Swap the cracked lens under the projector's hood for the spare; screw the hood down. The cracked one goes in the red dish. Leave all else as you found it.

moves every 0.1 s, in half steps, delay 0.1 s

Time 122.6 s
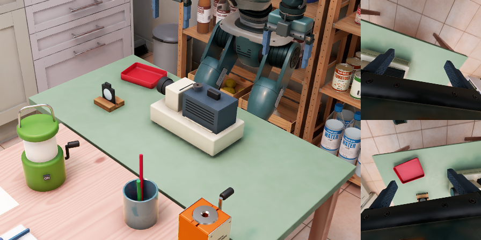C534 R497663624500600500578500438110e453619683 L577662565500600501578500438110e645601596

hold
B503502499
B511508497
B522515493
B533523490
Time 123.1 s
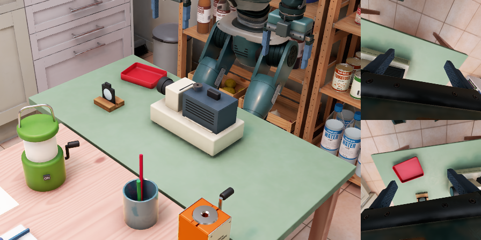C534 R496662620500600500578500437110e452619679 L576662560500600500578500437110e643601590

B541528488
B546531486
B548532485
B548532485
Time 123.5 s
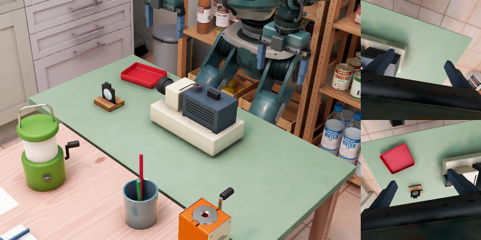C534 R491663600500600500575500434110e450619661 L568662537500600501575500434110e637601564

B543529487
B536524489
B527518492
B517511495
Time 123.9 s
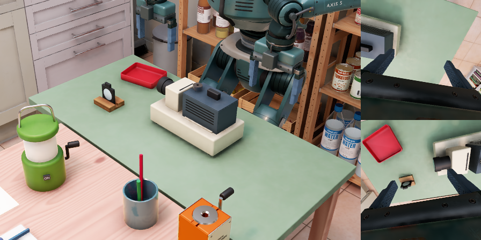C534 R486663583500600501573501431110e447619646 L561663518501600501573500432110e631601543

hold
hold
hold
hold
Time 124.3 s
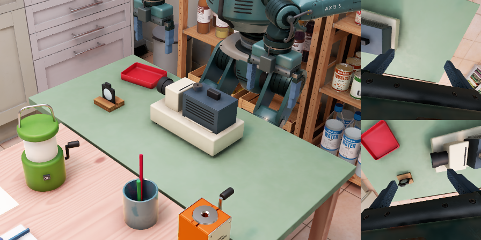C534 R486662582500600500573500431110e446619645 L560662517501600501573500431110e630601541

hold
hold
hold
R511502491500506500460 L504494493500500500460
R521504479500512500460 L510488482500500500460
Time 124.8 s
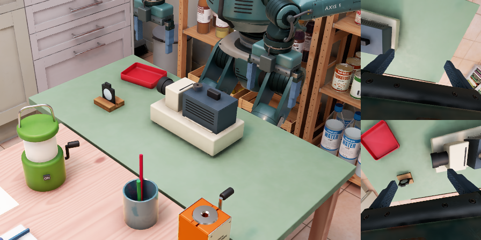C534 R486663582500600500573500431110e446619645 L560662516501600501573500431110e630601541

R538508462500522500460 L519476466500500500460
R553510451500530500460 L528466453500500500460
R562512440500536500460 L531462445500500500461
R563512439500538500461 L529464448
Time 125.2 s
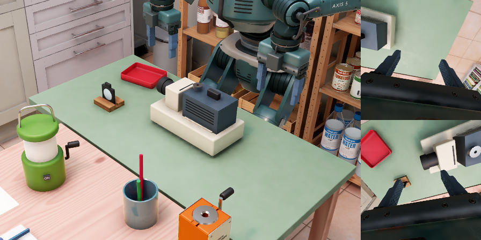C534 R495664573500600501559501419074e455618633 L565657508500600501573500431076e631601541

R563512439498538499500 L521472460
R562512440498536499500 L514482475
R562512440500536500500 L506492490
R558512445500534500500
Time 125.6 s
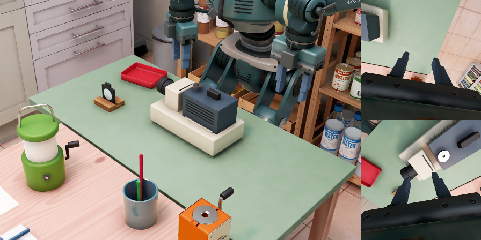C534 R508667560500600501534501406040e468619620 L569651501500600501573501431050e631600541

R544508458497526500500 L500500500
R529506472497516500500
R515502486498508499500
hold
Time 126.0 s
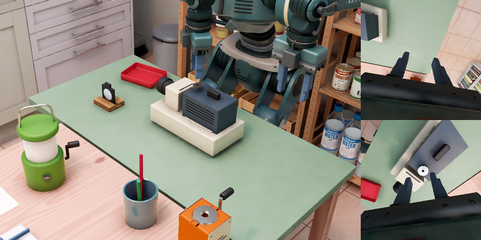C534 R517669552500600500518500402039e476619615 L569651501500600501573500431050e631600541

hold
hold
hold
R498506499500506500495
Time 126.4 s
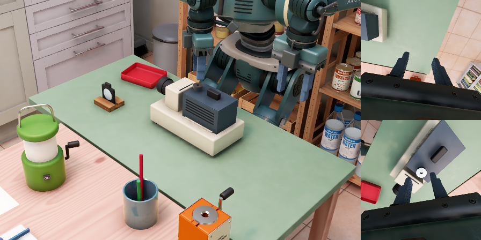C534 R517669552501600500517500402039e476619615 L569651501500600501573500431050e631600541

R498514499500514500500
R498524499500524500500
R498530499500532503500
R498534499500536503500
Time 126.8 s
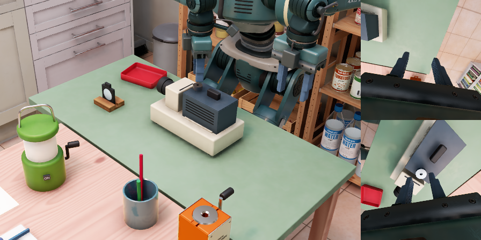C534 R517672552500600500504500400034e476621615 L569651501500600501573500431050e631600541

R500532497500536500500
R498526499500528500500
R500518500500526500500
R502508501500554500500
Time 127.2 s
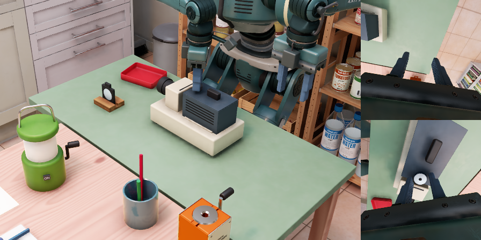C534 R516678551499600500483500401034e476623614 L569651501500600501573500431050e631600541

R500504500500588500500
R500500500498604499500
R500500500498608499500
R500498500500610500500
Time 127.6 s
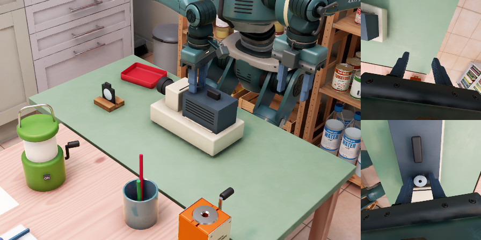C534 R517679551500600500427500432034e475622614 L569651501500600501573500431050e631600541

R500500500500610500500
R500500500500608500500
R500500500500608500500
R500500500500610500500
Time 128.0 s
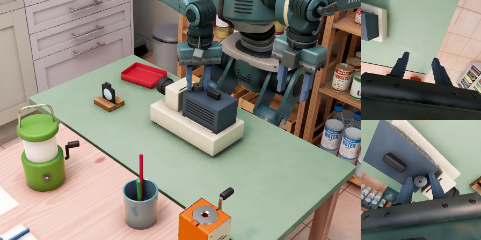C534 R517679551499600500400499505034e476620614 L569651501500600501573500431050e631600541

R500500500500608500500
R500500500500608500500
R500500500498608499500e504480501
R500500500498610499500
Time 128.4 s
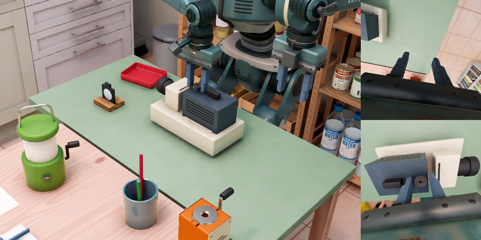C534 R517679551499600500433499575034e477618615 L569651501500600501573500431050e631600541

R500498500500612500500
R500500500501610498500
R501500498500608500500
R500500500500608500500
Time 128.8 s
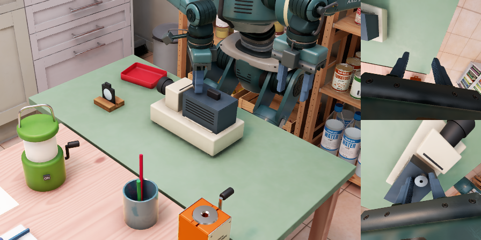C534 R517679551500600500508500600034e478615615 L569651501500600501573500431050e631600541

R500500500500600500500
R500500500498564499500
R500500500500524500500
hold
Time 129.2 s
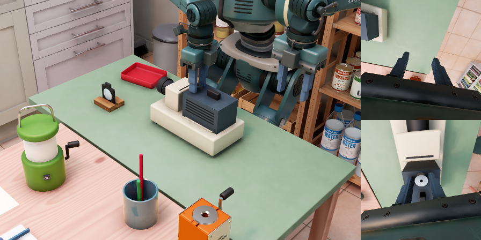C534 R517679551499600500562501579034e478613615 L569651501500600501573500431050e631600541

R500500500500500500480
hold
hold
hold
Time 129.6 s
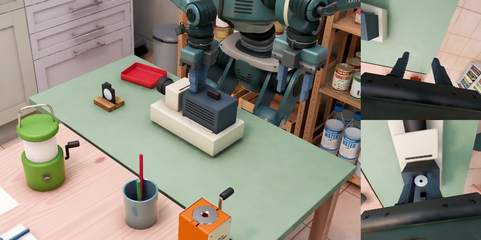C534 R517679551499600500562500578025e479613615 L569651501500600501573500431050e631600541

hold
R498500499500494500500
R498500499500490500500
R498500499500492500500
R498500499500496500500
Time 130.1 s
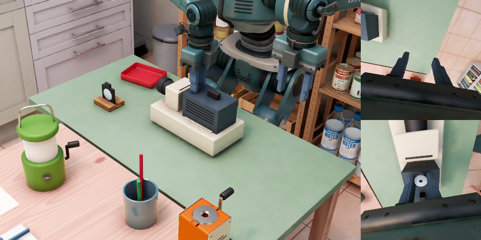C534 R517679551499600500559500581025e478613615 L569651501500600501573500431050e631600541

hold
hold
R498500499500478500500
R498500499500440500500
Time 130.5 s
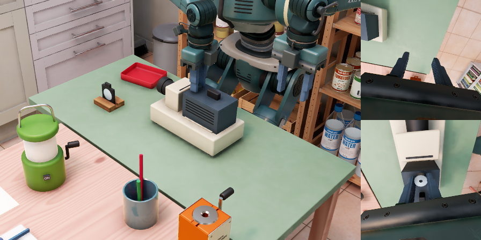C534 R517679551500600500553500585025e478613615 L569651501500600501573500431050e631600541

R498500499500414500500
R498500499500404500500
R498500499500402500500
R498500499500402500500
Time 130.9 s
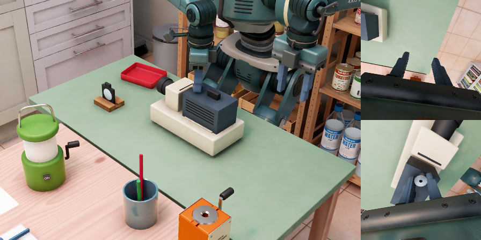C534 R517679552500600500491500600025e477616615 L569651501500600501573500431050e631600541

R498500499500402500500
R498500499500402500500
R500500500500402500500
R500500500499402502500
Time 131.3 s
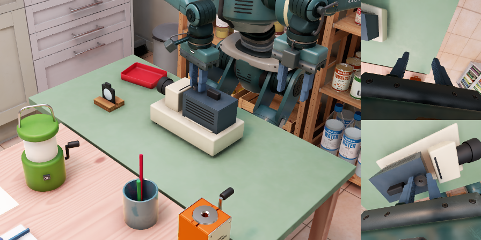C534 R517679552500600500427500569025e476618615 L569651501500600501573500431050e631600541

R500500500499404502500
R500500500500404500500
R500500500500404500500
R500500500500402500500
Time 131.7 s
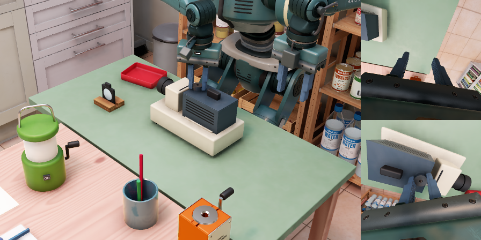C534 R517679552500600500400500506025e476620615 L569651501500600501573500431050e631600541

R500500500500402500500
R500500500500404500500
R500500500500422500500
R500500500500458500500
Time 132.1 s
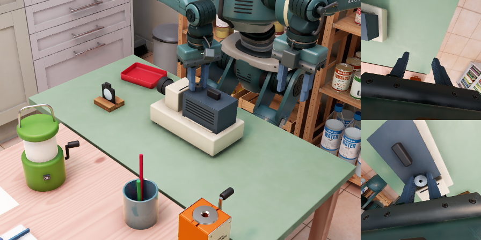C534 R517679552500600500418500443025e476622614 L569651501500600501573500431050e631600541

hold
hold
R500500500500454500500
R500500500499410502500
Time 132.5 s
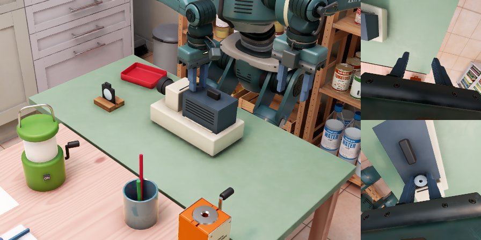C534 R517679552500600500430500429025e476622614 L569651501500600501573500431050e631600541

R500500500499390502500
R500500500499388502500
R500500500499388502500
R500500500499388502500
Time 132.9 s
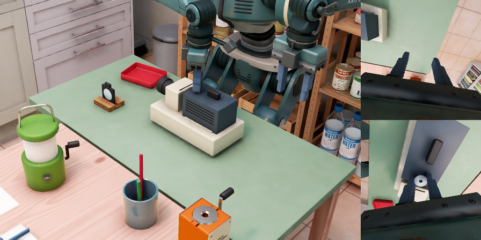C534 R517679551500600500503500400025e476624614 L569651501500600501573500431050e631600541

R500500500497388500500
R500500500498388499500
R500500500500388500500
R500500500500388500500
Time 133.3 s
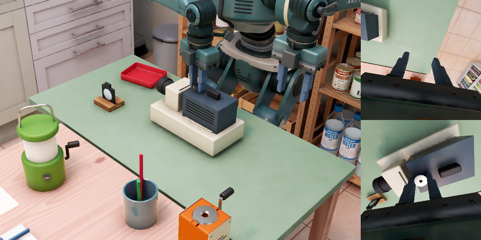C534 R517679551500600500575500434025e475625614 L569651501500600501573500431050e631600541

R500500500500388500500
R502500501500388500500
R500500500498388499500
R500500500498396499500
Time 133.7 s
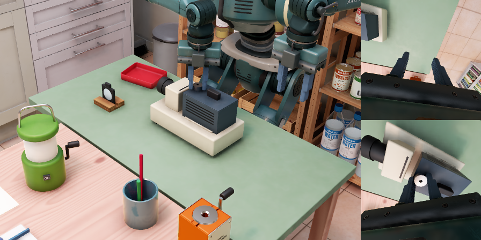C534 R517679551500600500599500510025e475626614 L569651501500600501573500431050e631600541

R499500502500434500500
R499500502500476500500
hold
hold
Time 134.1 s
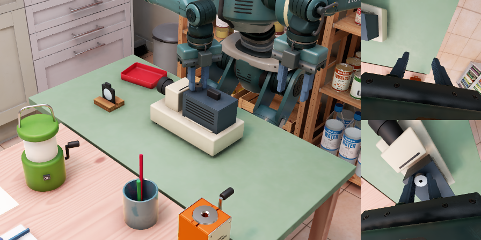C534 R517679551500600500592500539025e475626614 L569651501500600501573500431050e631600541

R499500502500504500510
R499500502500514500500
R500500500500550500500
R501500498500588500500
R500500500500608500500
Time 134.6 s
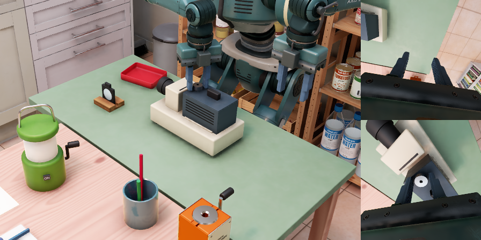C534 R517679552500600500599500516035e475626614 L569651501500600501573500431050e631600541

R500500500500612500500
R500500500498612499500
R500500500498614499500
R500498500501612498500
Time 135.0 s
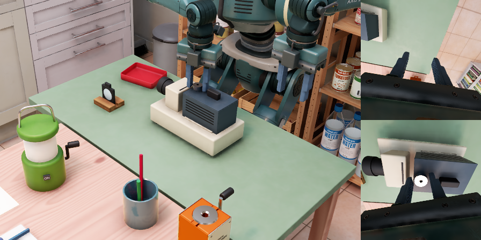C534 R517679551500600499579500439035e475625614 L569651501500600501573500431050e631600541

R500498500501612498500
R500500500500610500500
R500500500500614500500
R500500500500612500500
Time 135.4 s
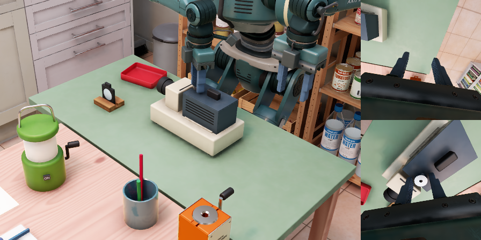C534 R517679552500600500509500400035e475624614 L569651501500600501573500431050e631600541

R500500500500612500500
R500500500498612499500
R500500500498612499500
R500500500501612498500
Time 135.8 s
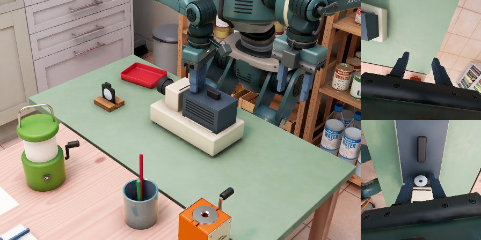C534 R517679552500600499434499425035e475623615 L569651501500600501573500431050e631600541

R500500500501612498500
R500500500500612500500
R500500500500612500500
R500500500500612500500
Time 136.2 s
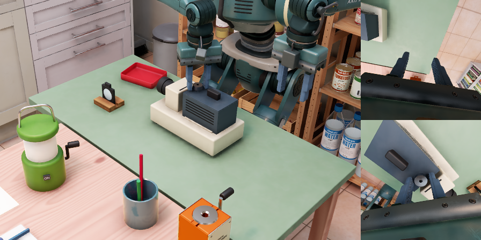C534 R517679551500600500400500498035e476621615 L569651501500600501573500431050e631600541

R500500500501612498500e503482503
R500500500501614498500
R500500500500612500500
R502500501500612500500
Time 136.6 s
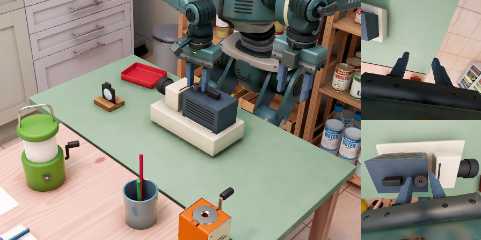C534 R517679552500600500430500571035e476618615 L569651501500600501573500431050e631600541

R502500501500612500500
R500500500500612500500
R501500498500614500500
R500500500501612498500
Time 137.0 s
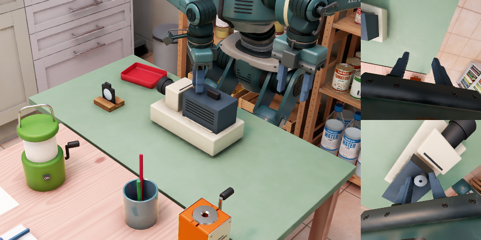C534 R517679552500600500505500600035e477615615 L569651501500600501573500431050e631600541

R500500500500604497484
R498500499500568500500
R500498500500522500500
R500500500500462500500
